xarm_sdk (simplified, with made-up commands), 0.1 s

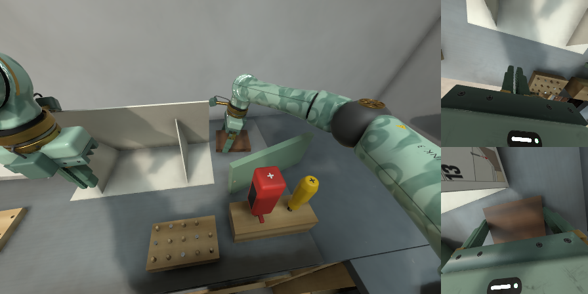R 657 -101 30, 4 27 -96, 99 -13 0, 110. L 426 231 165, 1 -3 -100, 0 -100 3, 6. Base. Head -9 45. Camera 206 -12 445, 70 -11 -71, -16 -99 0
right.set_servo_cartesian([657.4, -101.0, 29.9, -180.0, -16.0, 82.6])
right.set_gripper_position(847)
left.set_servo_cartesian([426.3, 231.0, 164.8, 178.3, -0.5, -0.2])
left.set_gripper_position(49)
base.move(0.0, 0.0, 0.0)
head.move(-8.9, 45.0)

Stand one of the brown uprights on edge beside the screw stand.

right.set_servo_cartesian([657.0, -100.8, 57.2, -180.1, -16.1, 82.7])
right.set_gripper_position(773)
left.set_servo_cartesian([435.0, 199.7, 189.1, 172.2, -0.5, -0.2])
left.set_gripper_position(265)
base.move(0.1, -0.1, 0.0)
